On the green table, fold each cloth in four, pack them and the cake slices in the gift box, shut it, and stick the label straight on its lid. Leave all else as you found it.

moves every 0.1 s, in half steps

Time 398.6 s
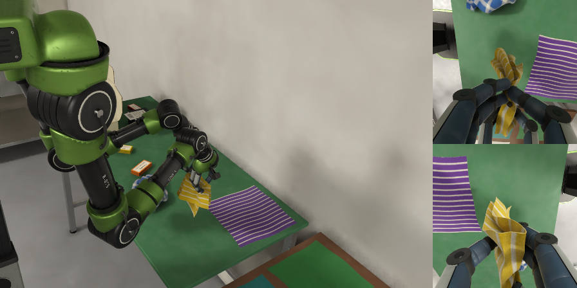C531 R506709521493599509419500442000t500493646i512504647m488504648e451675434 L494699532506599492581500559000t500512643i512499645m488500646e397675509

B504467500
B504474499
B503481499
B502488500
B500494500
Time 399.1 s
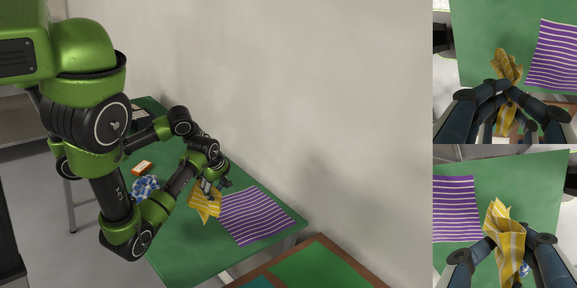C531 R515709511493599509419500442000t500493646i512504647m488504648e460675425 L503699523506599492581500559000t500512643i512499645m488500646e406675500

hold
hold
hold
hold
hold
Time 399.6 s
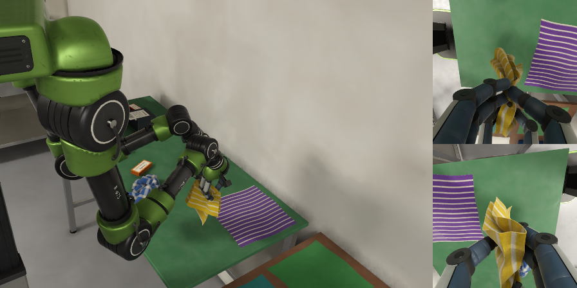C531 R514709511493599509419500442000t500493646i512504647m488504648e460675424 L503699523507599492581500559000t500512643i512499645m488500646e406675500

hold
hold
hold
hold
Lt500478488i500516491m500519488
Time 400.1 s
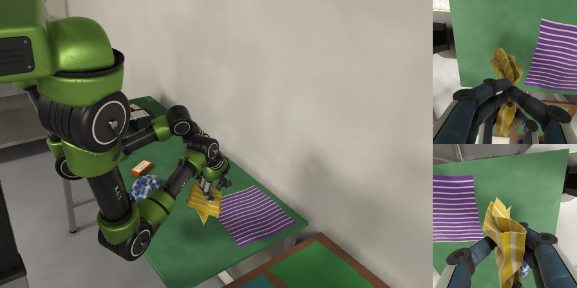C531 R515709511493599509419500442000t500493646i512504647m488504648e460675424 L503699523507599492581500559000t500512643i512499645m488500646e406675500

Lt500490495i500503497m500505495
Lt500506501i500485501m500484500
Lt500515502i500477502m500480500
Lt500518503i500475502m500474501
Lt500512502i500485501m500483501
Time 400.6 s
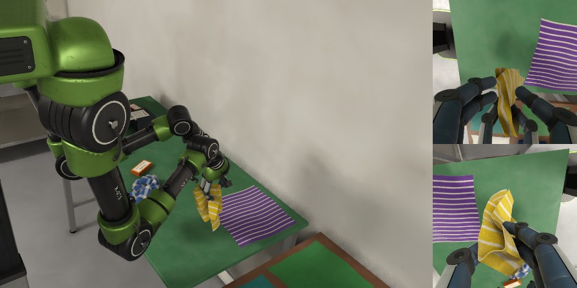C531 R515709511493599509419500442000t500493646i512504647m488504648e460675424 L503699523507599492581500559030t500525645i512477646m488479646e406675500

Lt500504500i500494500m500492500
Lm500498500
hold
hold
hold
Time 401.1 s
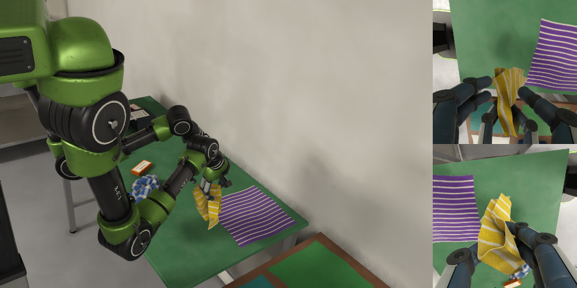C531 R515709511493599509419500442000t500493646i512504647m488504648e460675424 L503699523507599492581500559036t500527645i512474646m488474646e406675500

hold
hold
hold
hold
hold
